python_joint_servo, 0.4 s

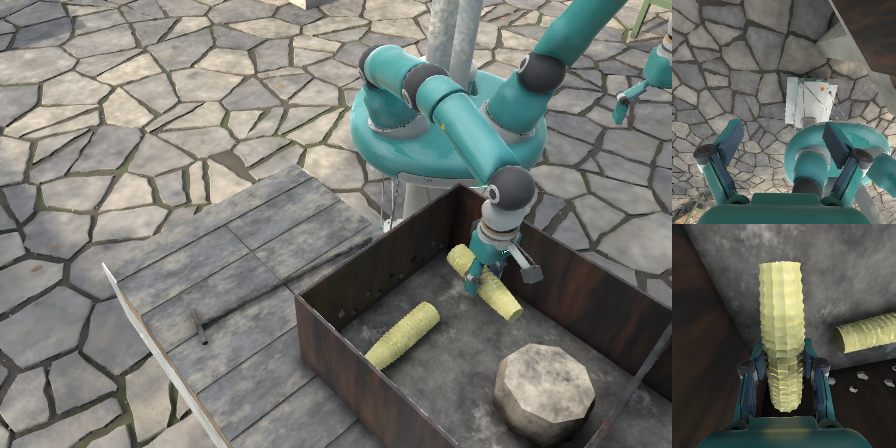R joints -23 70 39 -19 79 -6, 621 15 88, -1 0 -100, 55 -84 0, 41. L joints -4 6 88 -20 87 6, 420 290 321, 0 0 -100, 0 -100 0, 96. Torso joints 525. Camera 1269 -205 864, -71 -6 -70, -8 100 -1
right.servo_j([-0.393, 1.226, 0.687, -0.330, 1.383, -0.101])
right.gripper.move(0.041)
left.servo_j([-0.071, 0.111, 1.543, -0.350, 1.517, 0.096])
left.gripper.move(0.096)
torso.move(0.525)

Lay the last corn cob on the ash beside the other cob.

right.servo_j([-0.360, 1.285, 0.752, -0.347, 1.251, -0.086])
right.gripper.move(0.039)
left.servo_j([-0.071, 0.111, 1.544, -0.349, 1.516, 0.096])
